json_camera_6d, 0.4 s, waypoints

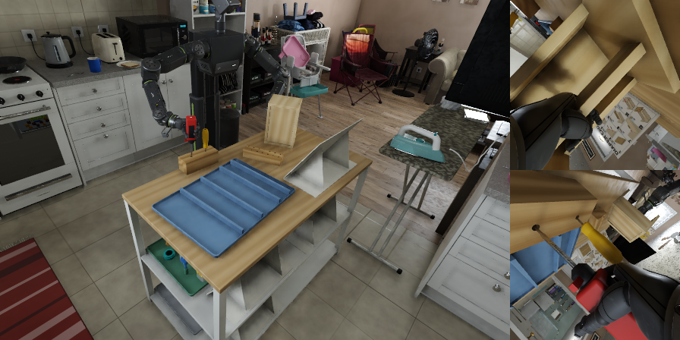R -272 -155 1322, 52 58 -63, 82 -14 55, 29, tips 11 0 106, 23 46 100, 4 38 100, -12 39 99, -25 49 90. L 226 -305 1714, 91 29 -29, 40 -60 69, 0, tips 17 -64 75, 20 -49 101, 5 -30 73, -9 -21 61, -24 -89 85. Base. Camera 1646, 7 -82 -57
{"right": {"position": [-0.272, -0.155, 1.322], "rotation": [-0.226, 0.803, 0.552, 0.824, -0.144, 0.548], "gripper": 0.029, "thumb": [0.011, 0.000, 0.106], "index": [0.023, 0.046, 0.100], "middle": [0.004, 0.038, 0.100], "ring": [-0.012, 0.039, 0.099], "little": [-0.025, 0.049, 0.090]}, "left": {"position": [0.226, -0.305, 1.714], "rotation": [-0.029, 0.748, 0.663, 0.405, -0.598, 0.692], "gripper": 0.000, "thumb": [0.017, -0.064, 0.075], "index": [0.020, -0.049, 0.101], "middle": [0.005, -0.030, 0.073], "ring": [-0.009, -0.021, 0.061], "little": [-0.024, -0.089, 0.085]}, "base": [0.000, 0.000, 0.000]}

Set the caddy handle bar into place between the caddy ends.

{"right": {"position": [-0.273, -0.151, 1.325], "rotation": [-0.222, 0.803, 0.553, 0.824, -0.148, 0.547], "gripper": 0.014, "thumb": [0.010, 0.023, 0.108], "index": [0.016, 0.032, 0.093], "middle": [0.005, 0.031, 0.095], "ring": [-0.009, 0.032, 0.093], "little": [-0.020, 0.042, 0.087]}, "left": {"position": [0.227, -0.304, 1.715], "rotation": [-0.033, 0.757, 0.653, 0.389, -0.592, 0.706], "gripper": 0.000, "thumb": [0.024, -0.076, 0.051], "index": [0.018, -0.035, 0.095], "middle": [0.005, -0.025, 0.064], "ring": [-0.010, -0.018, 0.053], "little": [-0.024, -0.089, 0.085]}, "base": [0.000, 0.000, 0.000]}
